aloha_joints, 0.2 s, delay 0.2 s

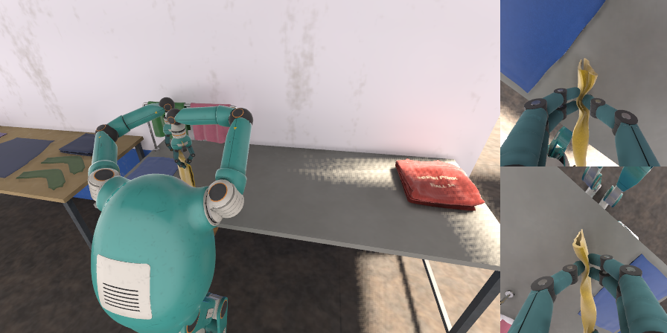R joints 139 33 -83 95 117 -85 -41, 391 78 1029, 0 0 -100, -65 76 -1, 1, tips 0 -6 146, 12 13 147, -12 12 147. L joints 112 64 -63 92 -79 104 6, 526 196 1027, 0 1 -100, 65 -76 -1, 2, tips 0 6 145, 12 -13 146, -12 -14 146. Torso joints 413. Base. Camera -531 -502 1683, 80 23 -55, 24 -97 -6
[1.953, 1.125, -1.105, 1.607, -1.380, 1.821, 0.102, 0.02, 0.000, 0.006, 0.145, 0.012, -0.013, 0.146, -0.012, -0.014, 0.146, 2.420, 0.578, -1.456, 1.656, 2.045, -1.486, -0.708, 0.01, 0.000, -0.006, 0.146, 0.012, 0.013, 0.147, -0.012, 0.012, 0.147, 0.413, 0.000, 0.000, 0.000]

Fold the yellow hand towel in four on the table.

[1.999, 1.104, -1.172, 1.607, -1.354, 1.783, -0.135, 0.00, 0.000, -0.005, 0.139, 0.012, -0.004, 0.142, -0.012, -0.005, 0.143, 2.472, 0.514, -1.476, 1.660, 2.085, -1.435, -0.386, 0.00, 0.000, 0.008, 0.139, 0.012, 0.002, 0.142, -0.012, 0.001, 0.142, 0.414, 0.000, 0.000, 0.000]
